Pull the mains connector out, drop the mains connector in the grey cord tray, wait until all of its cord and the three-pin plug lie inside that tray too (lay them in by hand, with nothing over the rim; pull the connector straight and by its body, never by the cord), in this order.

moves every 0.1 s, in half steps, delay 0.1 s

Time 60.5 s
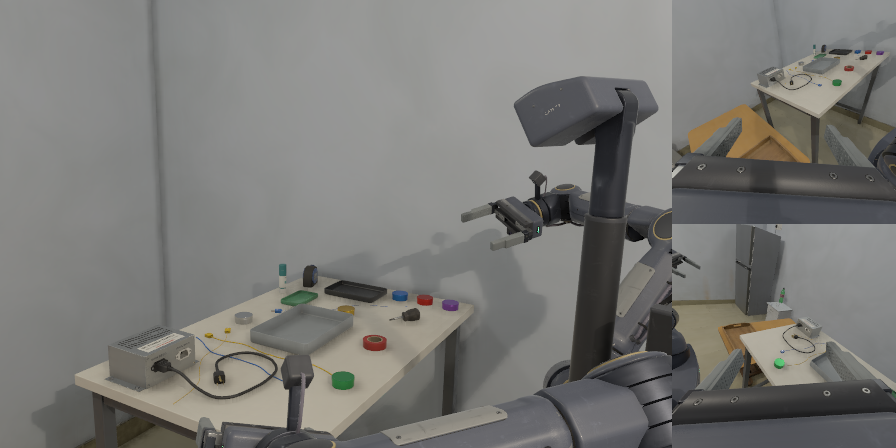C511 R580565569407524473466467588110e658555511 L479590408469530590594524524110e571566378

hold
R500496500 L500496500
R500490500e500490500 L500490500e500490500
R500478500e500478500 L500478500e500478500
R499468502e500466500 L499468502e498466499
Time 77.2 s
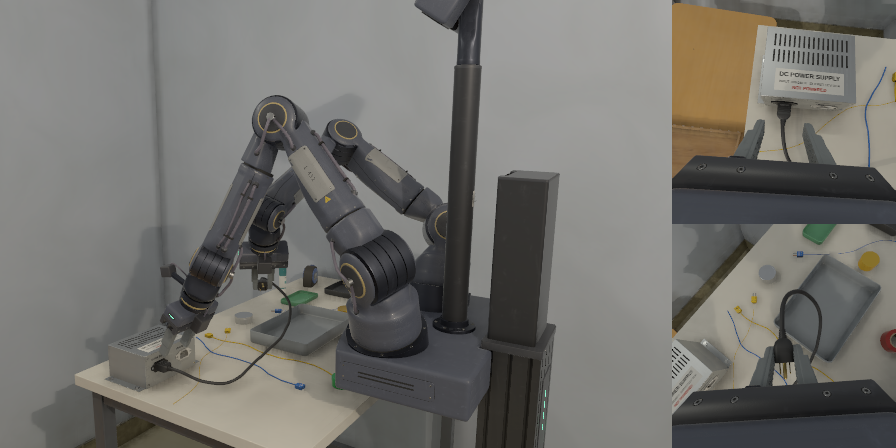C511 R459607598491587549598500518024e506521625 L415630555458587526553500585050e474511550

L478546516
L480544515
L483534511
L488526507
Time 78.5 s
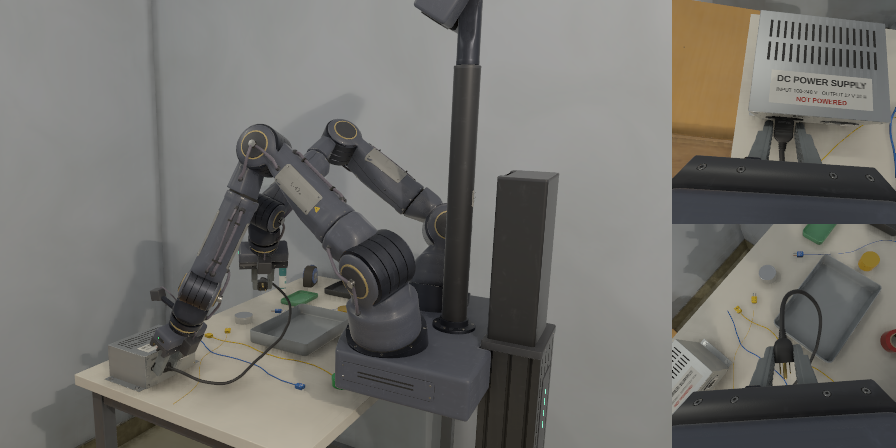C511 R459607597491587549598500518024e506521625 L409643559458587526552500585024e467522557

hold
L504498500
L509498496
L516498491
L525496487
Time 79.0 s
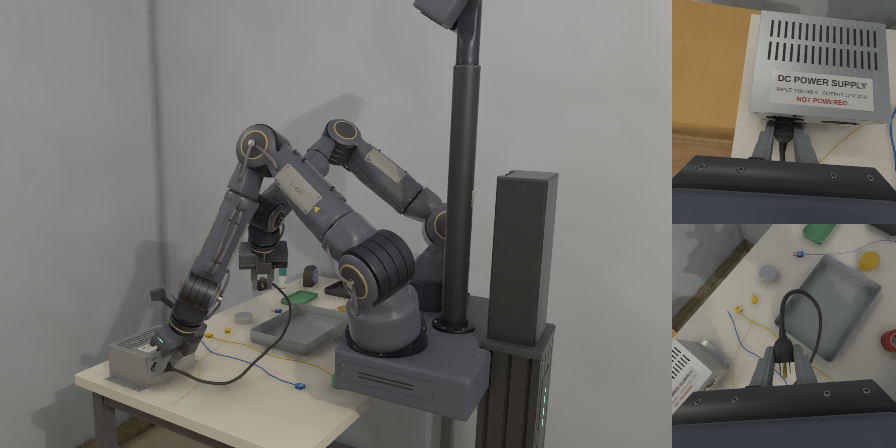C511 R459607598491587549598500518024e506521625 L409643559458587526552500585023e467522557

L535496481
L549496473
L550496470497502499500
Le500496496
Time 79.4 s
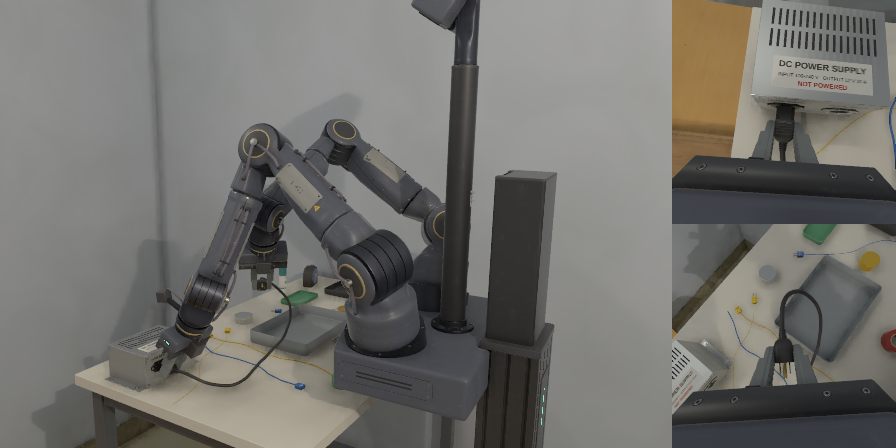C511 R459607597491587549598500518024e506521625 L415643555458587526552500585023e468522559

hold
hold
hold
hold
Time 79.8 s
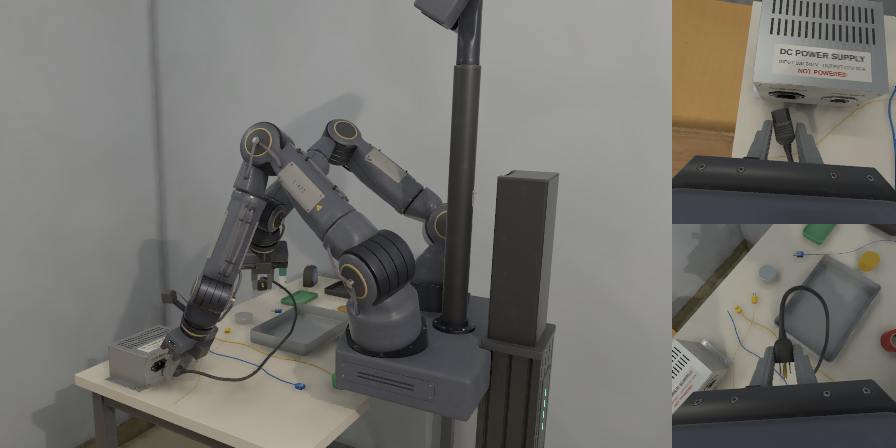C511 R459607598491587549598500518024e506521625 L416643554457586527553500585024e469521558

hold
hold
R508492508501502502500 L506480500
R514482518501506502500 L511458500
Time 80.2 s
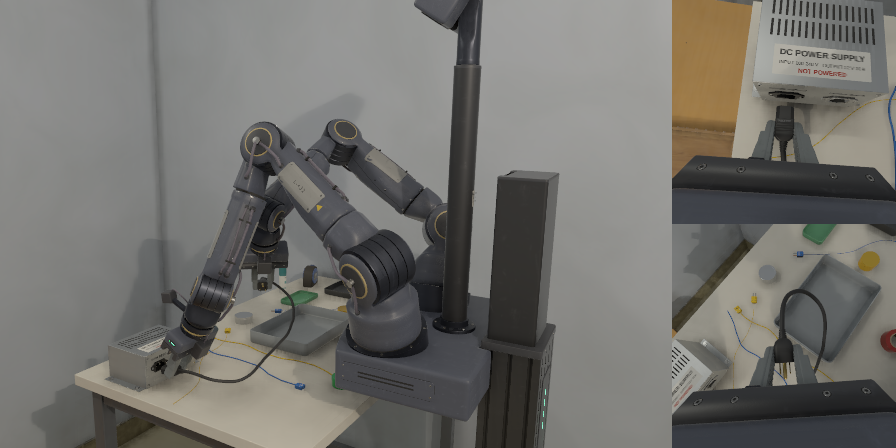C511 R459607598491587549598500518024e506521625 L416642554457587526553500585023e469521558

R521472528499510503500 L516428502
R524466537499512503500 L520410507
R529462544499514503500e537478537 L528402516
R533458549500516504500e542476539 L538404528499502498500e561418392
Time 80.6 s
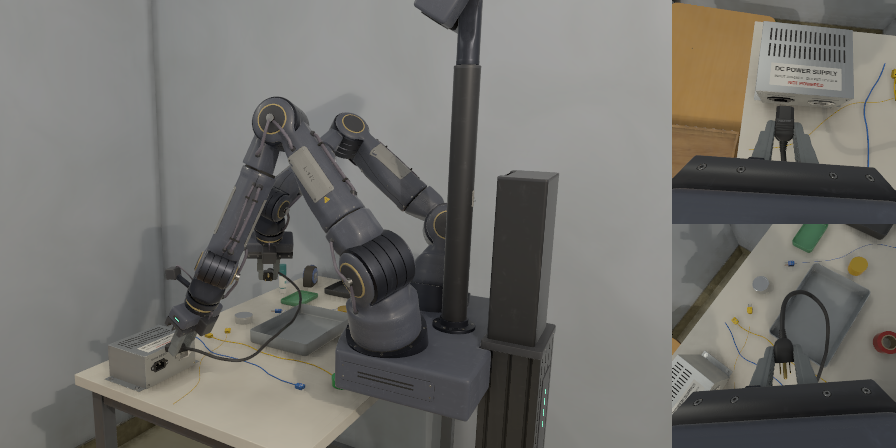C511 R463601604493587549599502511024e511517629 L419627555457586526552500585023e476508549

R533460553500518504500 L543420547499504498500e560440425
R532462551500518504500 L545436561500508500500
R536466554499518503500 L550454579500512500500
R537466558500520504500 L556462587498516501500
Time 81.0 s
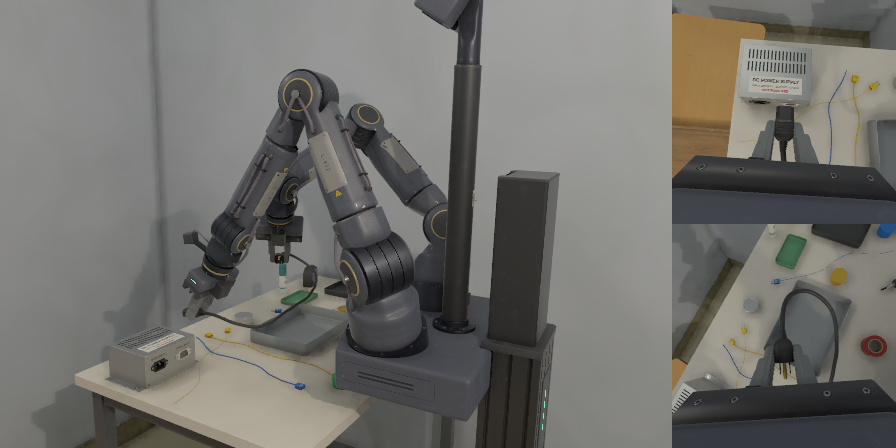C511 R470594614496587549600506498024e521512637 L428612566459587528556500583023e490495536

R538468560498520505500 L556466592498518501500
R538470560498520505500 L557470593500520500500
R541474561498520505500 L555476596502520499500
R541478561500520504500 L555480594502520499500
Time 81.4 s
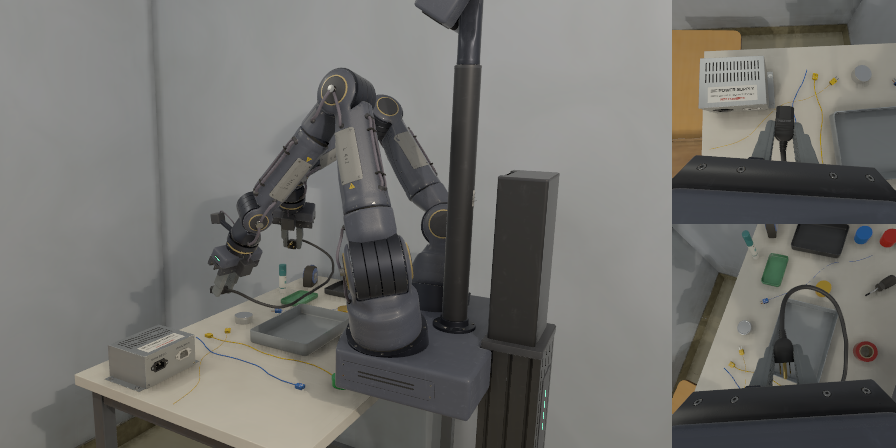C511 R477587627500588547598509484024e533506642 L439605585463587533566500575023e508495549

R541484561500522504500 L555482596500520500500
R541488561500522504500 L557484595500520500500
R542494563498522505500e556490515 L561486598500522500500
R542498563498520505500e554492514 L559490594500520500500
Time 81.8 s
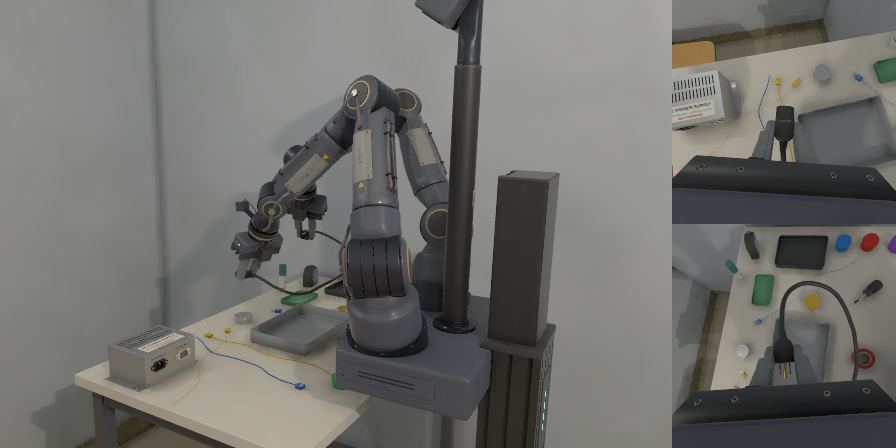C511 R486585642504589546593513467024e549501646 L452602608468587538577500564023e523499560

R542500563498520505500 L559498594502520499500
R542500563498522505500 L561508594502518499500
R541500561500522504500 L560522586502518499500
R542502563500522504500 L560534586500516500500
